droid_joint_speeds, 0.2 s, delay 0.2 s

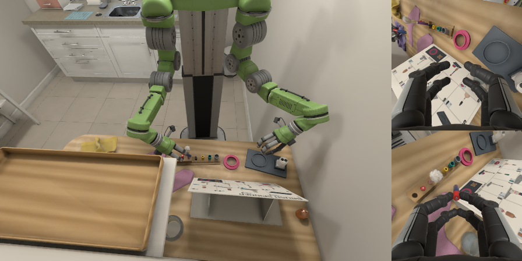R joints 11 -21 97 26 82 -127 -10, 509 -132 979, 7 58 -81, 60 63 50, 8, tips 18 -12 146, 18 12 146, -18 6 144, -18 -5 144. L joints 28 -14 85 35 98 -147 -32, 498 251 989, 12 -59 -80, -19 78 -60, 25, tips 18 21 147, 18 -20 146, -18 -20 146, -18 21 146. Torso joints 737. Base. Camera 895 -57 1706, -59 -1 -81, 3 100 -3

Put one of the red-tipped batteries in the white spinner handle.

[0.02, -0.46, -0.02, 0.18, 1.12, 0.33, -0.57, 1.00, 0.000, 0.000, 0.000, 0.000, 0.000, 0.000, 0.000, 0.000, 0.000, 0.000, 0.000, 0.000, -0.16, -0.36, 0.19, -0.28, 0.96, 0.39, 0.26, 0.80, 0.000, 0.000, 0.000, 0.000, 0.000, 0.000, 0.000, 0.000, 0.000, 0.000, 0.000, 0.000, 0.000, 0.000, 0.000, 0.00]
